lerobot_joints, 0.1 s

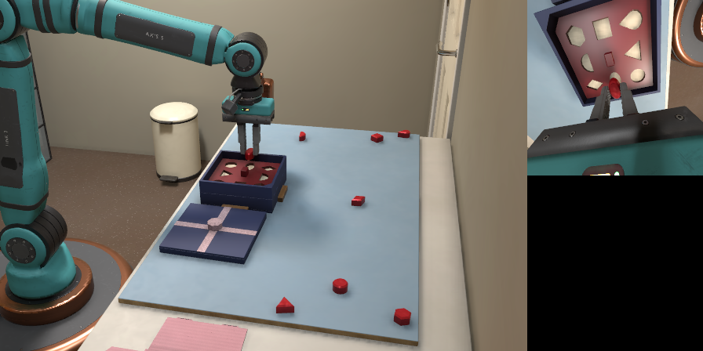R joints -13 0 104 0 76 -85, 636 136 103, 0 0 -100, -99 -13 0, 19. Base. Camera 1129 -1039 695, -32 83 -46, 93 36 -1
{"j1.pos": -13.2, "j2.pos": -0.2, "j3.pos": 103.9, "j4.pos": 0.2, "j5.pos": 75.9, "j6.pos": -84.5, "grip.pos": 17, "forward.pos": 0.0, "left.pos": 0.0, "turn_left.pos": 0.0}

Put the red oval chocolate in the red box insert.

{"j1.pos": -13.3, "j2.pos": 0.0, "j3.pos": 104.6, "j4.pos": 0.1, "j5.pos": 75.1, "j6.pos": -84.3, "grip.pos": 15, "forward.pos": 0.0, "left.pos": -0.3, "turn_left.pos": 0.0}
